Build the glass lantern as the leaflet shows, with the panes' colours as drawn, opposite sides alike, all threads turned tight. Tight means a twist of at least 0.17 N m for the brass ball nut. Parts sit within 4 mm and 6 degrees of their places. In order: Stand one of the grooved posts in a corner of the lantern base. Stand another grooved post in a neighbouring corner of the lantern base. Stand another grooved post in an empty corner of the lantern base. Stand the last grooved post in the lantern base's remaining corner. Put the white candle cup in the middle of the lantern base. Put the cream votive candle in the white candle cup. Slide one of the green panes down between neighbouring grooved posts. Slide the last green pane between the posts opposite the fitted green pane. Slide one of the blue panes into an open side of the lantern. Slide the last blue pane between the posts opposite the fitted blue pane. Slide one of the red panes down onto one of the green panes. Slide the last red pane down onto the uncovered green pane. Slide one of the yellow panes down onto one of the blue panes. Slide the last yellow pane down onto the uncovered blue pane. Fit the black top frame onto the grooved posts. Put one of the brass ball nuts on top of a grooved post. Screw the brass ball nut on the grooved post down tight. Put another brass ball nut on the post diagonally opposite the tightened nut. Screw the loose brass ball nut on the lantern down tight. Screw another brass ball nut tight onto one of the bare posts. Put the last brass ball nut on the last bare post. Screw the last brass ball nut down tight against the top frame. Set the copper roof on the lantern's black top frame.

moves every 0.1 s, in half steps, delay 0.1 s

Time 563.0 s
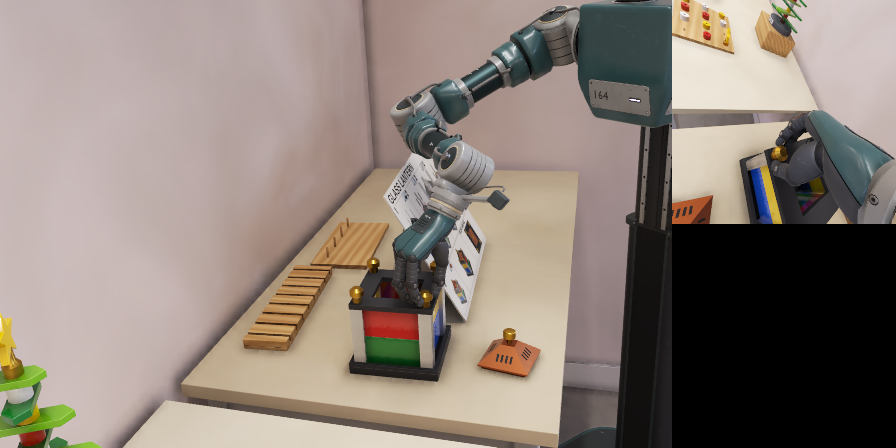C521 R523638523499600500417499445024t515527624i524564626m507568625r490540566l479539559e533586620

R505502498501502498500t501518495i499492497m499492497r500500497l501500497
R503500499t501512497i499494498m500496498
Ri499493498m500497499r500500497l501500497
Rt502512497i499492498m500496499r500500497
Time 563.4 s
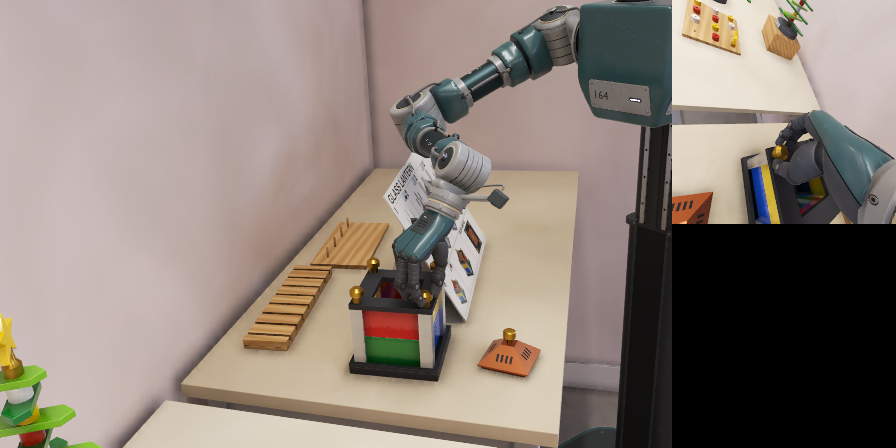C521 R523639523500600501417500445018t514530624i524563625m506564624r490540563l479539557e533586619

Rt502515496i499491498m500495499l500500498
Rt503516495i498491497r500500497l500500498
Rt503522492i498488496m499493497l500501498
R502500501500502500500t503523492m499492497r500501497l500501498
R504500500500522500500t504526490i498487495m499491496l500501498
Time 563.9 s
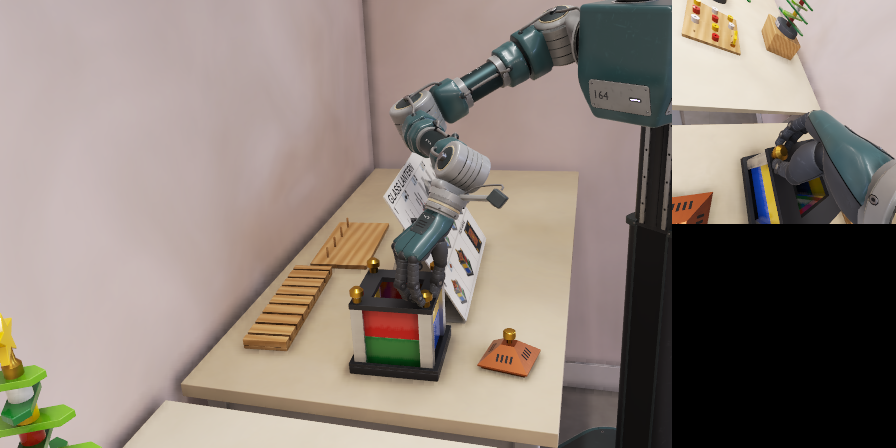C521 R523639523500600501416500445017t515531624i524562625m506563624r490540559l479540553e533586619

R503500499500546500500t504527490i497486495r500501498
R504500497500560500500t504522492i497487496m500494498l500501499
R504500497500564500500t506525491i497487495m500492497r500501499
R501500498502566501500t509528489i497486495m500489496l500501499e523510442
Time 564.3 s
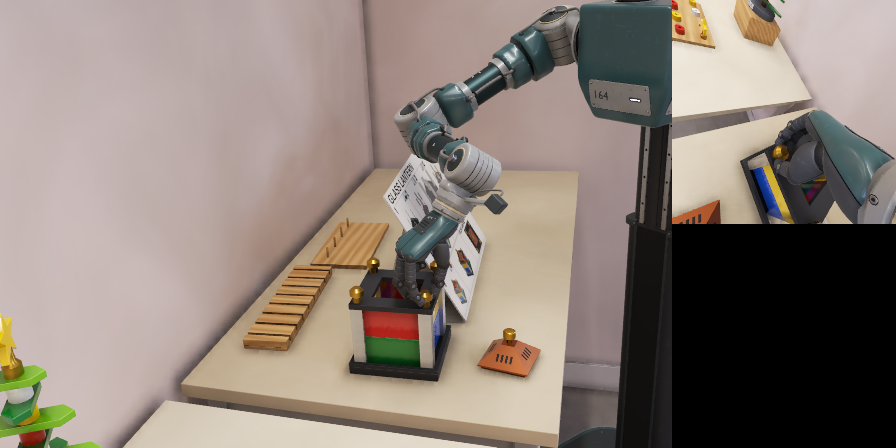C521 R523639522500600500403500476016t510532623i525561625m505563624r490541557l478541551e537590610

R501500498502566501500t512531487i496485494m500487494r499501499
R501498498502564501500t514531487i496485494r499501499
R501498498500564500500t516531487
R501498498500546500500t517531486m500487494
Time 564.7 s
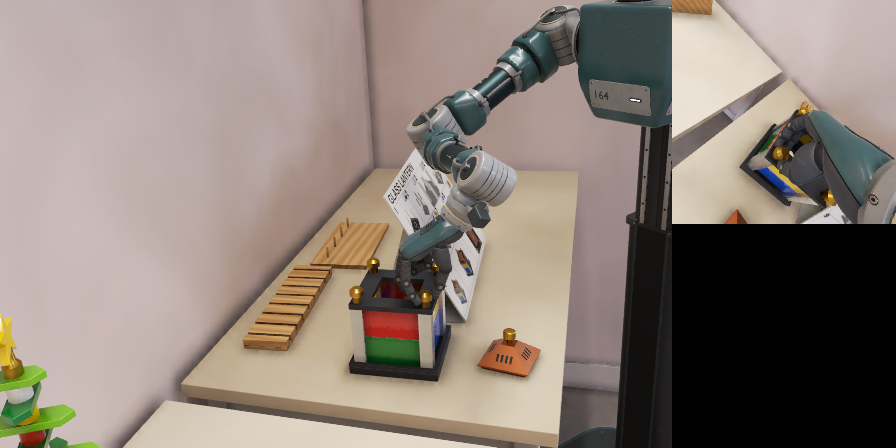C521 R523639522500600500401500517014t506533623i525560625m506563624r490542556l478542551e541591601

R501498498502522501500
Rt520531486i496485494
hold
Rt517528488i497486494m499488494
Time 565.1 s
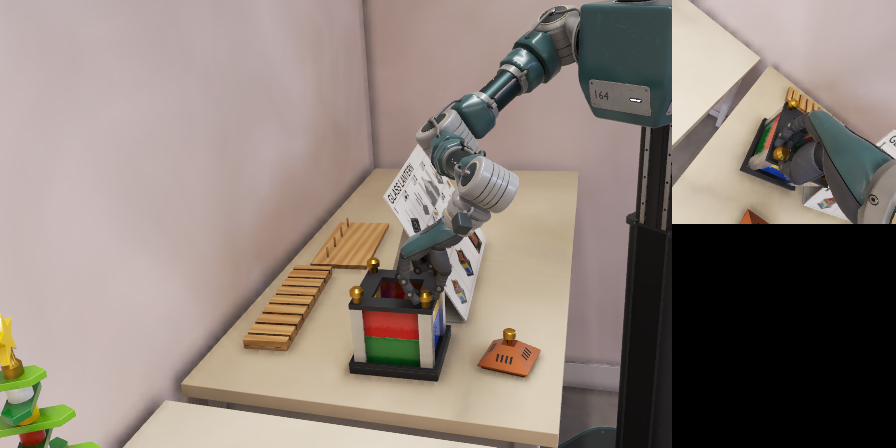C521 R523639522500600501407500537014t506533623i524561625m507563624r490543556l478542551e545592596

R503498499t509513497i499493498m499494498
Rt499500500i501500500m500501500
R504498502500502500500t500499500i500501500
Rt500499500i500501500m501502500
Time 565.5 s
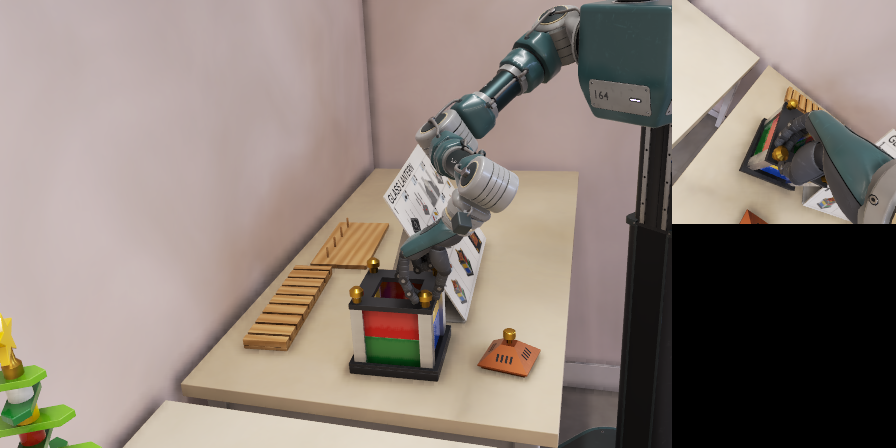C521 R523638522500600501407499538017t505531623i525562625m506564624r490543556l478542551e545592596

R504500502500470500500t501499500i500502500m500503500e481492528
R504500502500424500500t509500501i499500500m500501501r500498505l500498504
R503498504500396500500t510503501i498498500r500498510l501497509
R503498504500390500500t509517496i498492498m500493498r500499507l501498506e457476595
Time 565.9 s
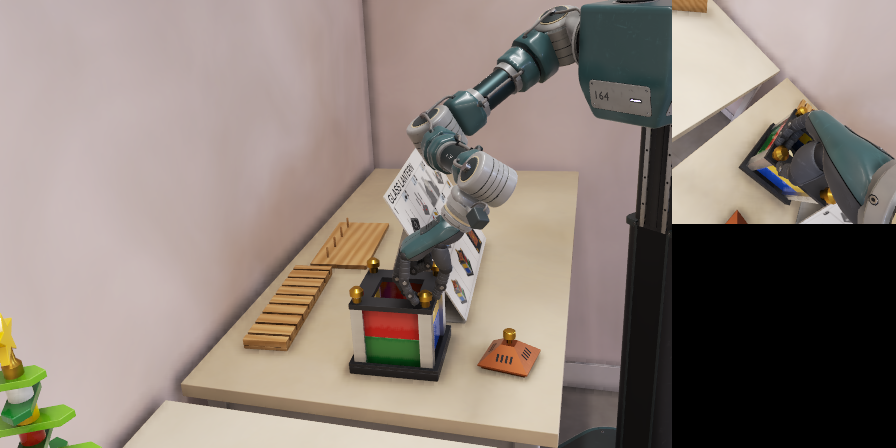C521 R523639523500600501400500494021t512529624i524564626m506566625r490540561l478539555e538590607

R502498501500420500500t505529489i498486495m499488495r500501501l501501501
Rt502534485i497482493m499487494r500500497l501501497
Rt500532486i497481493m499490496r500500497
Rt500532486i497481493r500500497l500500498
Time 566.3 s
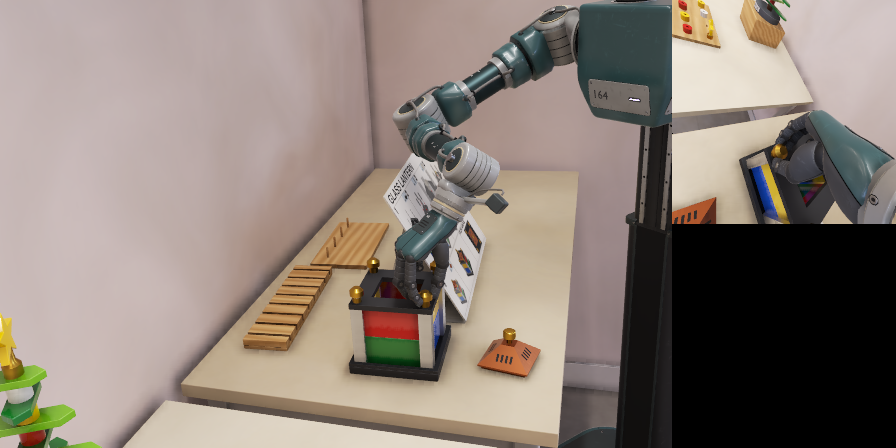C521 R523639523500600501408500460016t515532624i524564625m505561623r490541561l479540555e535588616

R502498496498502499500t500532486r500501497l500500498
R501498498498504499500t500532486l500501498
R501498498500518500500t499532486r500501497l500501498
R502498496500536500500
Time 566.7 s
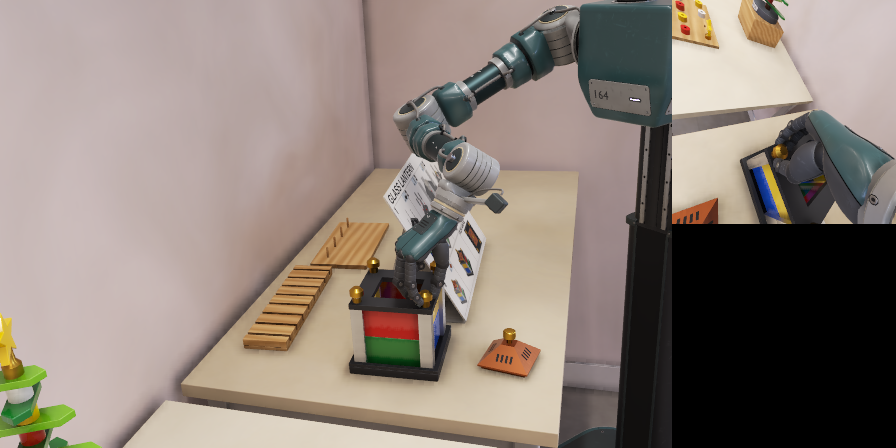C521 R523639523500600500406500465015t513532624i524563625m505561624r490542558l478541553e535588614

R502500496500548500500
R502500496500552500500t501532486i497483494r500501499l500501499e518508453
R501498498502554501500
R501498498502554501500t506531487i497485494m501488495r500501499
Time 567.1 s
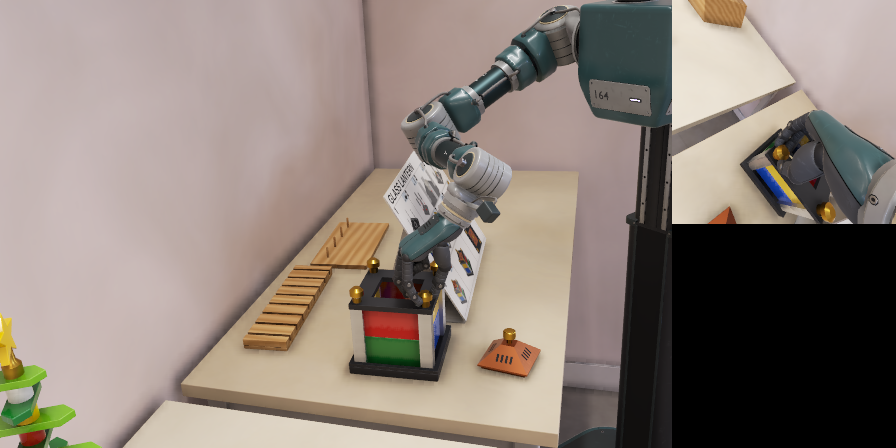C521 R523639522500600500400500502013t505533623i525560625m505563624r490543557l478542551e539590605

R502498501500552500500t508526490i497489496m501489496
R502498501500552500500t510520493i497492497m500491497
R503498499500536500500t511520494
R504498500502516501500t513523493i497491497m499490496
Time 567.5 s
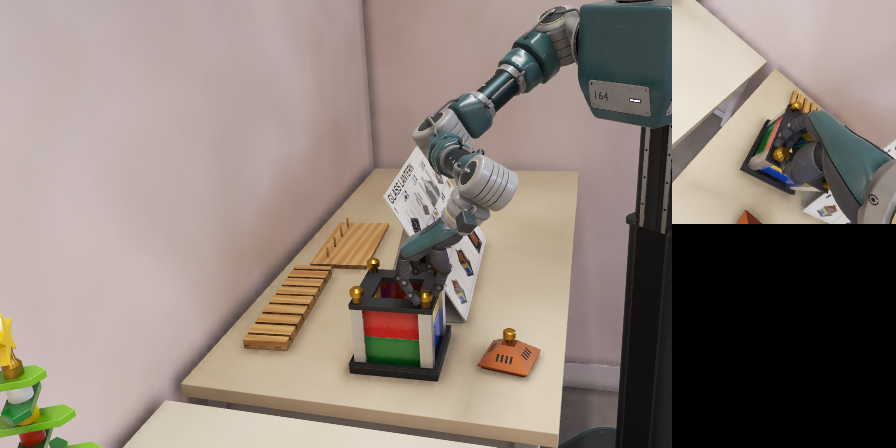C521 R523639522500600500406500534012t502534622i525559625m507564624r490543556l478542551e543592598

Rt514526491i497489496m499488495
Rt515529489i497487495m499486494
Rt515526490i497488495m499487494
Rt507512497i498494498m500494498
R504498502500502500500t500499500i499500500m501500500
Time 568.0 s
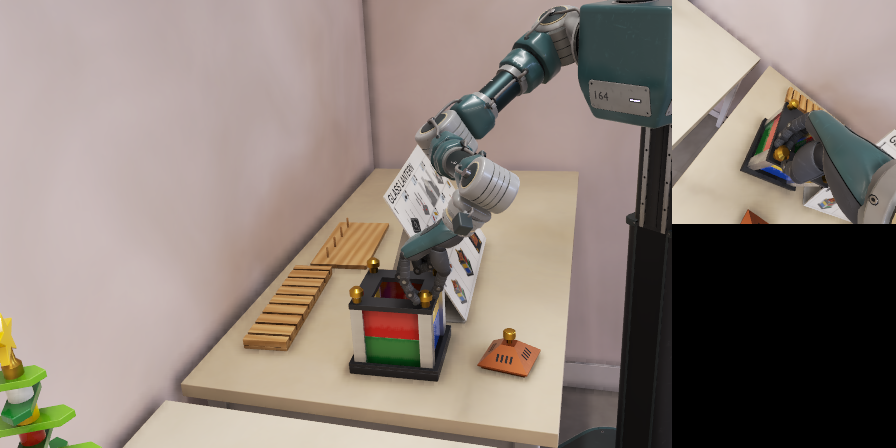C521 R523639522499600501407499537012t501535622i525560625m506564624r490543556l478542551e545592596

R503498504t500499500i500501500m500501500
R504498505t500498500i500502500m500502500
R505498503500470500500t500498500i500502500m500503500e482492526
R504500500500424500500t509499502i499500500m500500501r500498505l501498504
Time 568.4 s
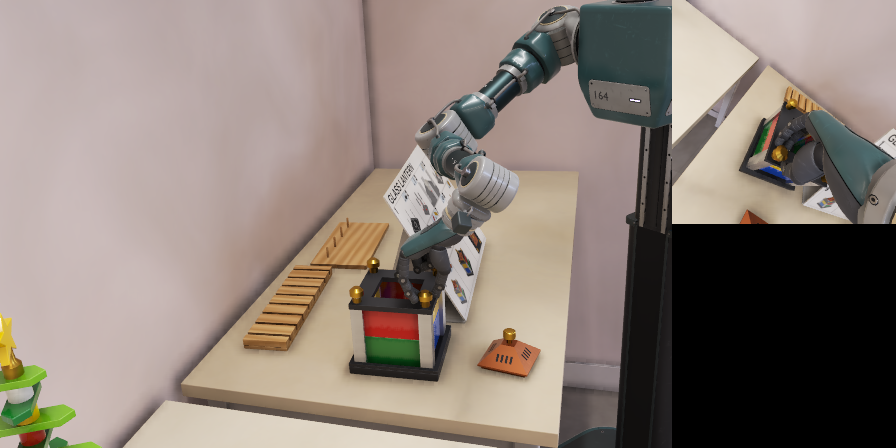C521 R523639522499600500405499530018t501532622i525564625m506566625r490543556l478542551e543592598

R501498503500396500500t514504502i499499500m500496501r500497510l501497509
R501498503500390500500e455474594
R502498501500422500500t507501500i499499500m500494500
R504500497500466500500t503505499i499497499m500498499l500500501
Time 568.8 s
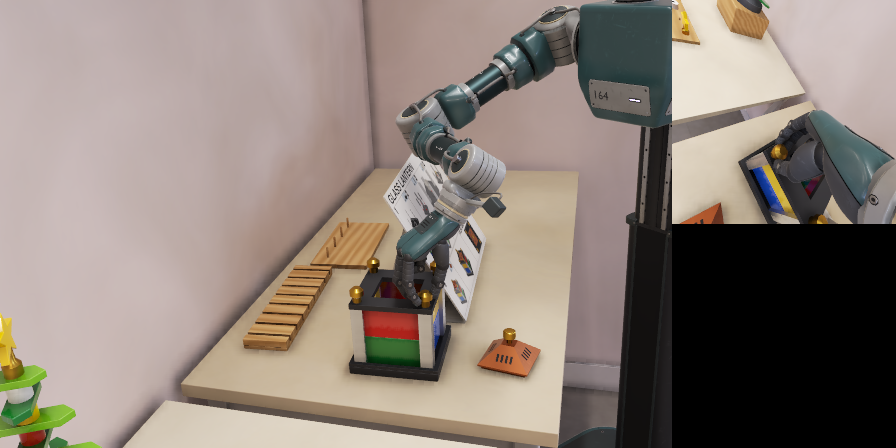C521 R523638523499600501407500463019t514530625i524566626m506562626r490540566l479539560e535588615

Rt500519494i498490497m500494496r500500498l500501498
R505500496498502499500t502531488i498485495m499489494r500500497l501500497
Rt504536484i498482494m499486493r500500497l501500497
Rr500500497l501500497
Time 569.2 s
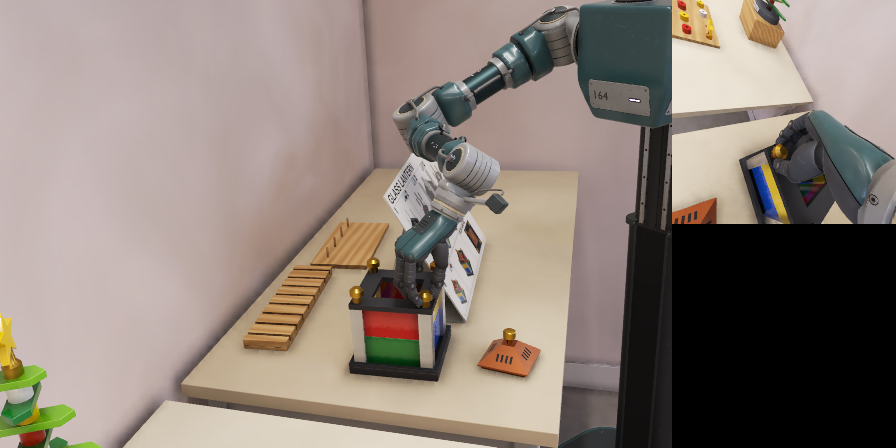C521 R523639523500600501408500461015t513532624i524564625m505561625r490540563l479539557e535588616

R502498496500518500500t504534485r500500497
R503498495500538500500r500500497l500500498
R503498495500550500500r500500497l500500498
R503498495500552500500
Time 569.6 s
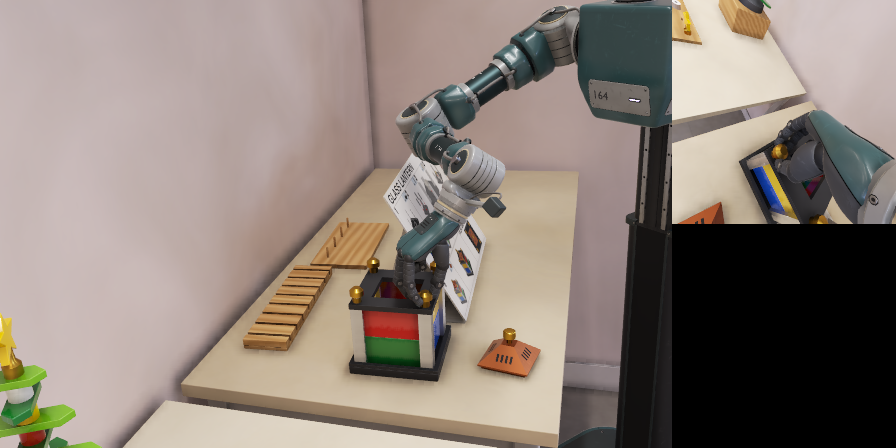C521 R523639523500600501402500482014t509533624i525562625m505561624r490540560l479539554e537590610

R502498496499554502500i496485494m500486494r500501498l500501498e521506452
R502498496499554502500
R502498496500554500500t513533485m500485493r500501498
R502498496500554500500t515532486r500501499l500501499
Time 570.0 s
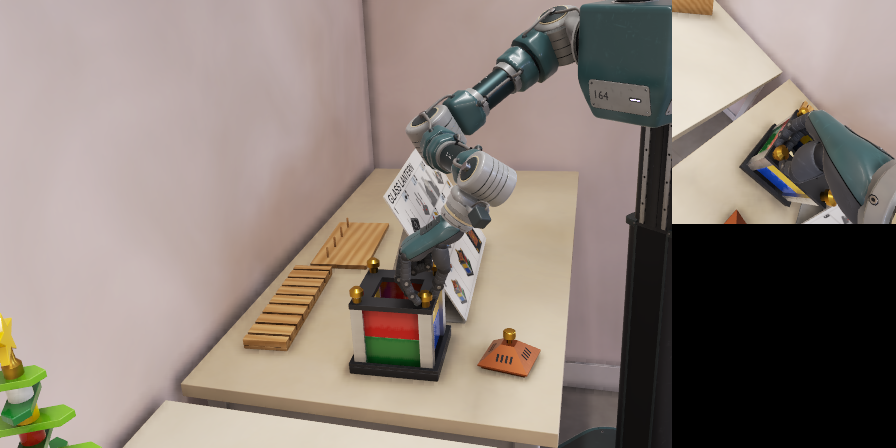C521 R523639522500600500401500515012t504535623i525560625m505562625r490541558l479540552e540591603

R504496497500540500500
R504496497t519531486m501484492r499501499l500501499
hold
Rt521530487i496486495r499501499
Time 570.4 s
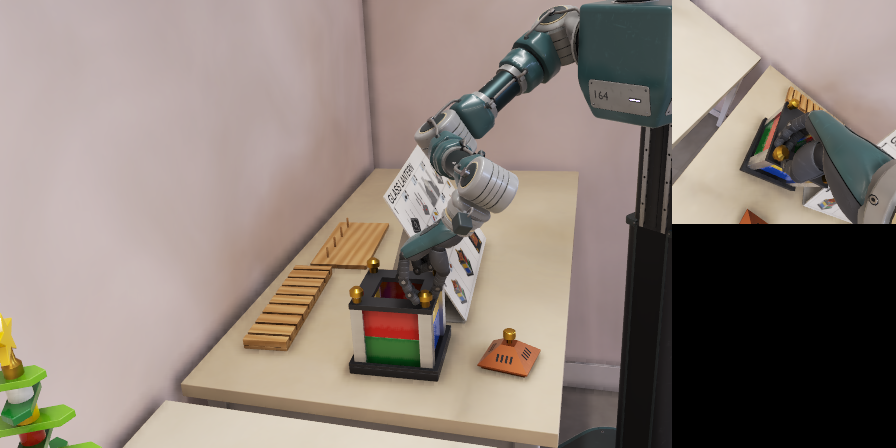C521 R523639523500600500407500537010t503536622i525561624m507561624r490542556l478541551e544592596

Rt518528489i496486495m498486494
Rt508513497i498494498m499493498
Rt499500500i500499500m500501500r500499500
Rt500499500i500501500
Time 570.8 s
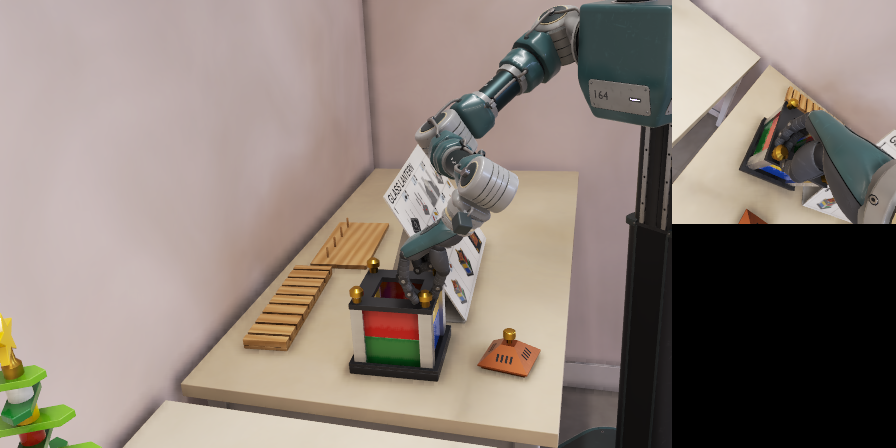C521 R523639523500600501407500537012t503535623i525562625m507562625r490542556l478542551e544592596

Rt501499500i500501500m500502500
Rt502498500i500502500m500502500
Rt502497499i500504499m500503499
R503498499t507488501i500510500m500509500r500500502l501499504
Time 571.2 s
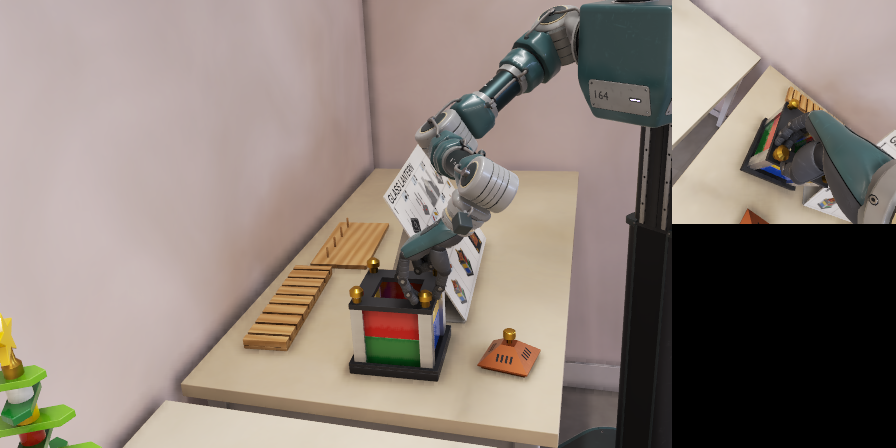C521 R523639522500600500407500537019t503532622i525564625m507566625r490541556l478542551e545592596

Rt511487501i499509500m500511499r500499506l500499503
Rt509492501i499504500m500506500r500499505l500498506
Rt505498501i499500501m499499501
Rm499497501r500500502l501499504
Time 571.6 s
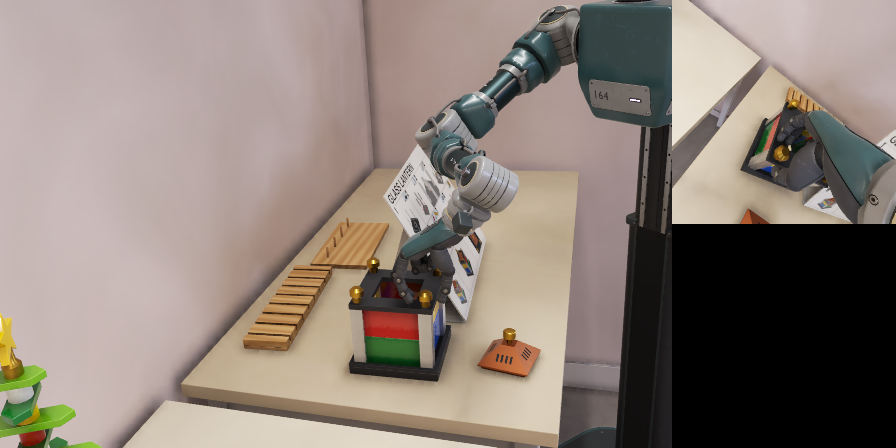C521 R523639522500600500407500537038t513520624i524572625m507575625r490540562l478539557e544592596

Rr500500502
Rt501501500r500500502
Rr500500502
Rr500500502
Rr500500502
hold
R501498498
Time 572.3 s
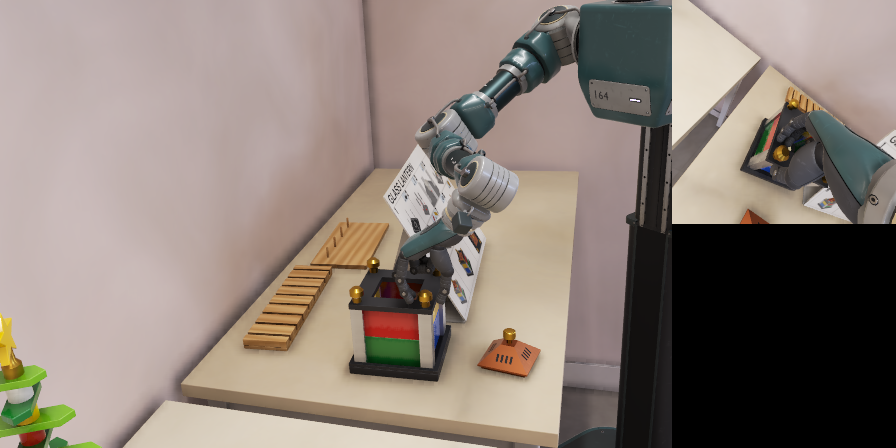C521 R523639522500600500407500537036t515521624i524572626m506573626r490540566l479539559e544592596

hold
hold
hold
R503480499
R504460500t500499500i500501500m500501500e488478496
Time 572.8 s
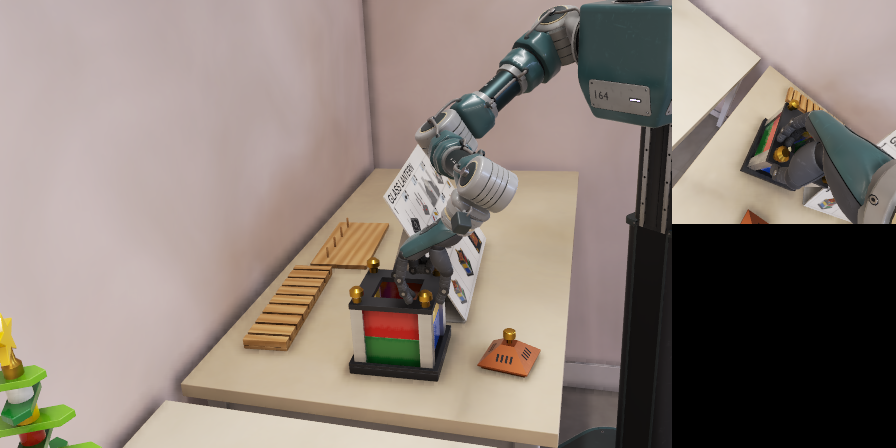C521 R523638522500600500407500537036t515521624i524572626m506573626r490540566l479539559e544592596

R506442501500496500500e478458500
R514438503500492500500e470444500
R529452506500488500500e474452507
R545476508502482501500e479464509
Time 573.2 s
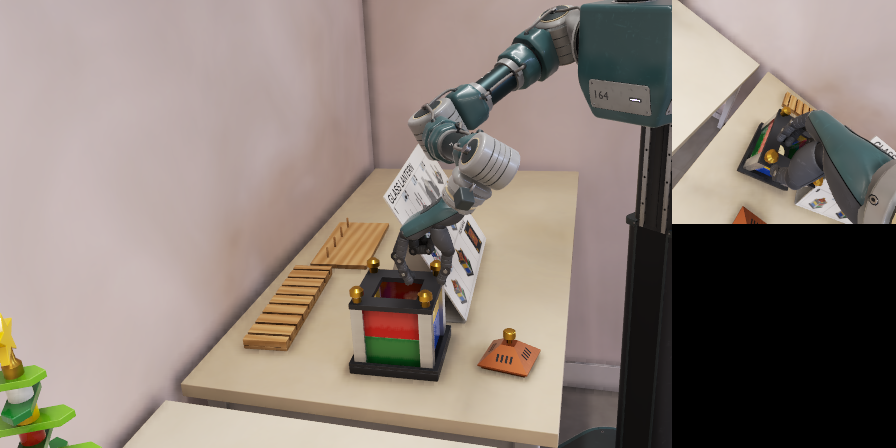C521 R525627522500600500406500533038t514521624i524573626m506574626r490540566l479539559e539582597

R565506509502472501500e481468515
R579532512501462498500e485480515
R594560515501454498500e493508521
R599576518501448498500
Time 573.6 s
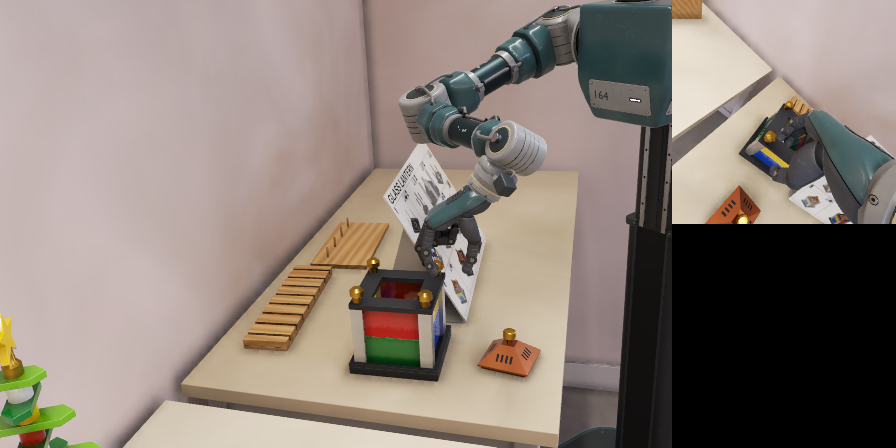C521 R539630524499600500401499511038t514521624i524573626m506574626r490540566l479539559e536579600

R594574515500452500500
R577564513500462500500
R557548507501478498500
R538534504501490498500
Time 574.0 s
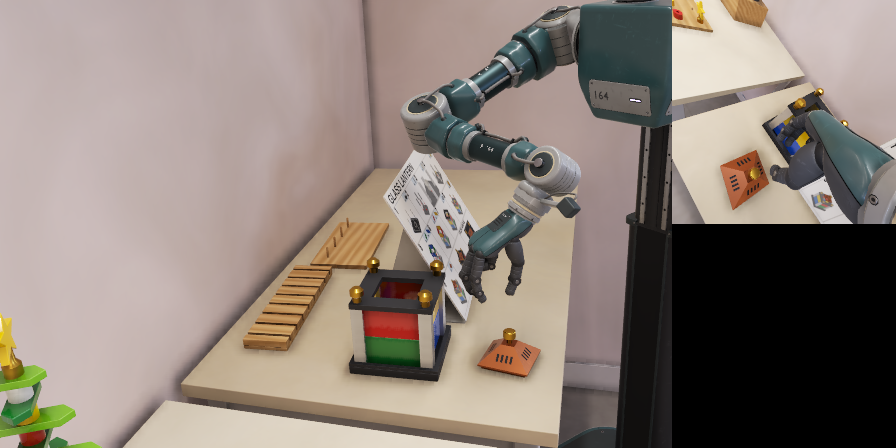C521 R556645528499600500402500479038t514521624i524573626m506574626r490540566l479539559e538586603

R521518502
hold
hold
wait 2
R503518499e502502501
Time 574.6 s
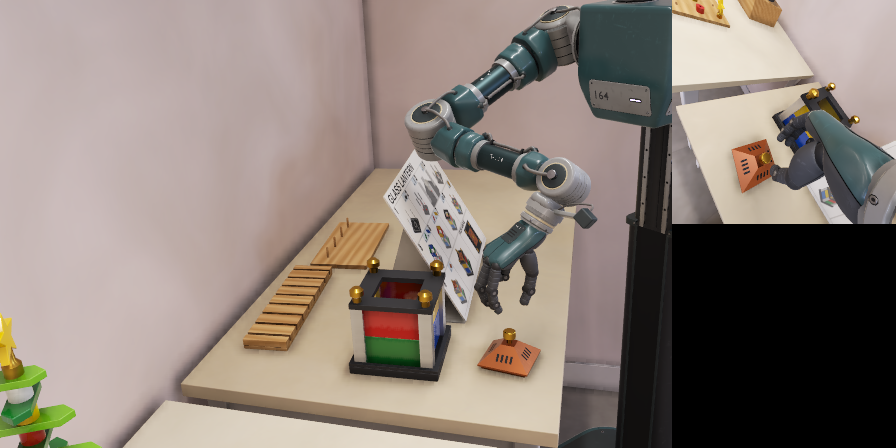C521 R560648528500600501403500477038t514521624i524573626m506574626r490540566l479539559e539588602

R503540499e506512501
R503556499497500501500e510522503
R501560498e512524504
R503552499
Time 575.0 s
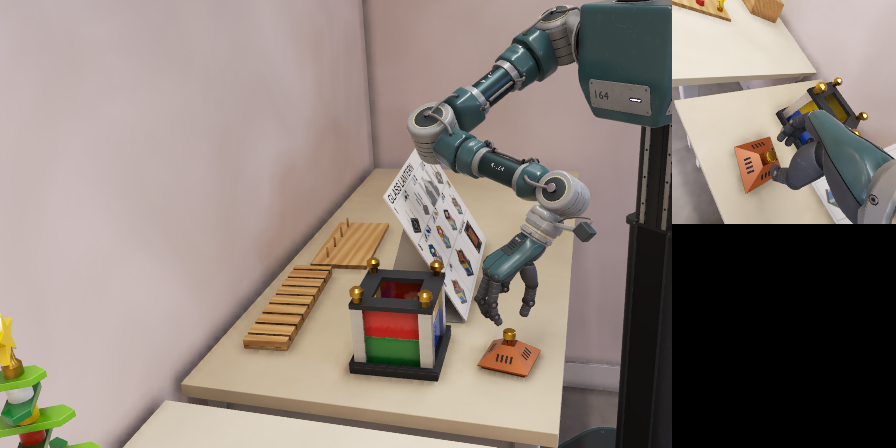C521 R560655528500600500403500477038t514521624i524573626m506574626r490540566l479539559e540590603

R503536499
R503520499
hold
hold
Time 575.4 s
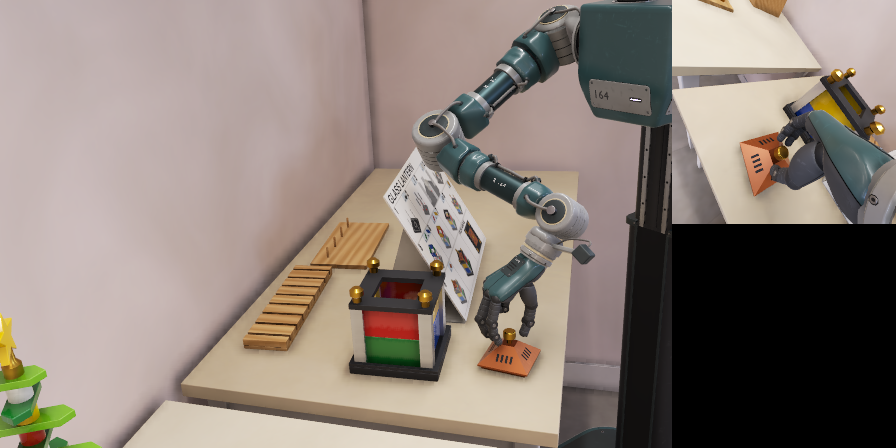C521 R560664528500600500403500477038t514521624i524573626m506574626r490540566l479539559e542594603

hold
Rt501505500i500493499m500494499
hold
Rt500505500i500494500m500495500
Rt500504500i500496500m500496500
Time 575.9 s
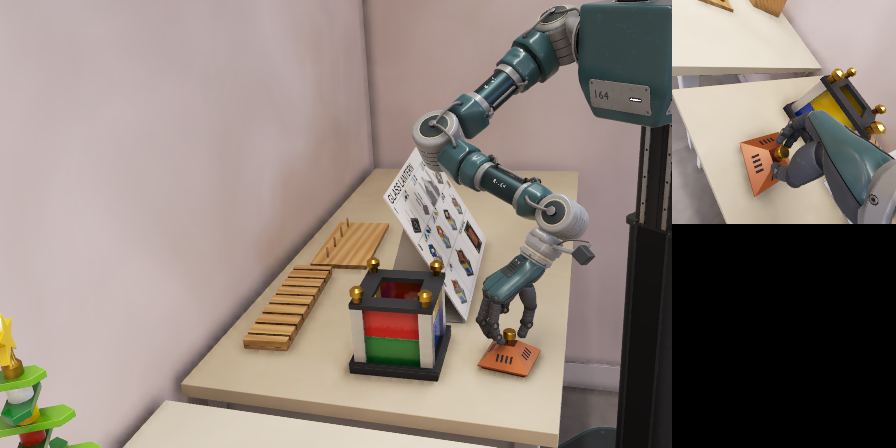C521 R560664528500600499403500477028t515525624i524567625m506568625r490540566l479539559e542594603

Rt500504500i500495500m500496500
Rt500504500i500495500m500495500
Rt500504500i500495500m500496500
Rt500504500i500495500m500496500
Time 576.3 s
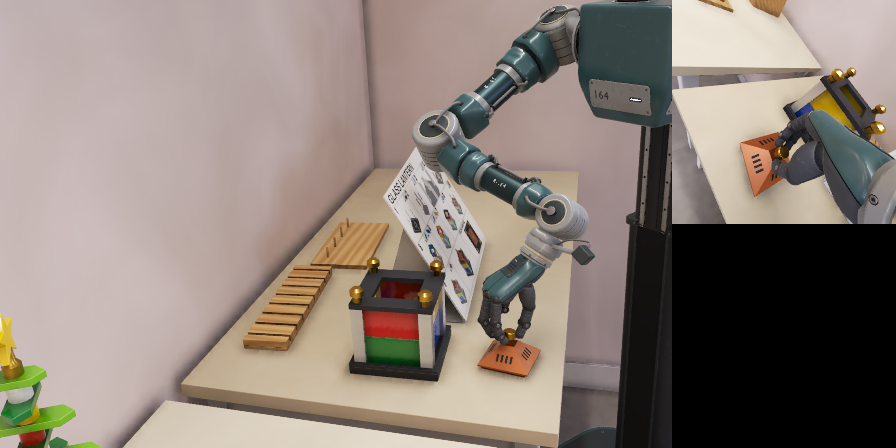C521 R560664528500600499403500477017t515529624i524561626m506563625r490540566l479539559e542594603

Rt500499500i499500500m500495500
Rt500504499i499497499m500499499
Rt501512497i498494498m500497498r500500498l500500499
Rt501516495i499492497m500495497r500500497l501500497
Rr500500497
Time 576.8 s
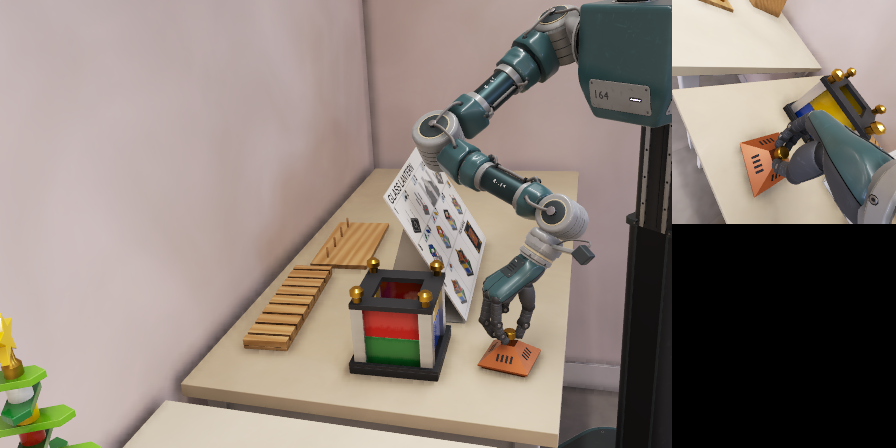C521 R560664528500600499403500477015t515531624i524560626m506561625r490540564l479539558e542594603

Rm500494498r500500497l501501497
Ri498492498r500500497
Rr500500497l500500498
Rr500500497l500500498
